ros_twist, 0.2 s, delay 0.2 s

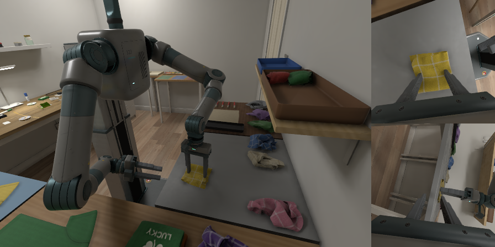R 249 -179 764, 93 25 -26, 25 7 97, 47. L 433 -141 775, 1 0 -100, -99 15 -1, 72. Camera 591 -769 1377, -27 85 -46, 96 28 -5

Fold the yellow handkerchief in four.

right_twist: {linear: {x: 0.000, y: 0.000, z: 0.000}, angular: {x: 0.00, y: 0.00, z: 0.00}}
right_gripper: {position: 0.047}
left_twist: {linear: {x: -0.024, y: -0.008, z: 0.000}, angular: {x: -0.01, y: 0.00, z: -0.68}}
left_gripper: {position: 0.072}
